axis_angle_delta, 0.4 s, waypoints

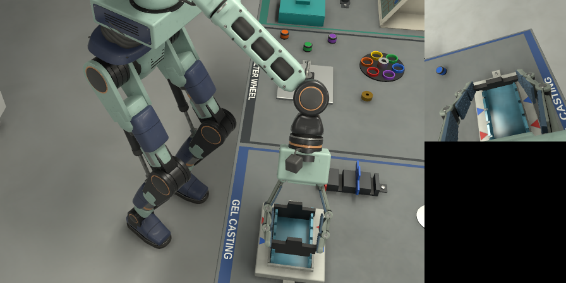R 684 -402 891, 27 -55 -79, -90 -45 0, 87. Base. Camera 914 -1009 1850, -39 56 -73, 82 57 0

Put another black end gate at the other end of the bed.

position: -0.1 -0.1 -0.9; rotation: -0.12 -0.70 0.71 0.3; gripper: 8.1
base: 0.0 0.0 0.0
